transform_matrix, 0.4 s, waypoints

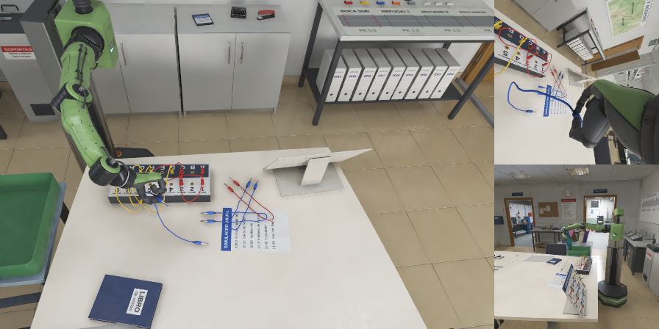R 431 -712 360, 42 -34 -84, 60 80 -2, 3, tips 17 34 107, 21 58 108, 7 45 63, -10 43 56. Base. Camera 639 -1359 1358, 6 63 -77, 100 0 8
matrix: -0.683 0.599 0.417 0.431 0.496 0.800 -0.337 -0.712 -0.536 -0.024 -0.844 0.360; gripper: 0.003; thumb: 0.017 0.034 0.107; index: 0.021 0.058 0.108; middle: 0.007 0.045 0.063; ring: -0.010 0.043 0.056
base: 0.000 0.000 0.000

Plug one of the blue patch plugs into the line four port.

matrix: -0.718 0.552 0.423 0.357 0.542 0.825 -0.158 -0.687 -0.437 0.116 -0.892 0.272; gripper: 0.000; thumb: 0.018 0.040 0.103; index: 0.020 0.052 0.105; middle: 0.007 0.044 0.063; ring: -0.010 0.042 0.056
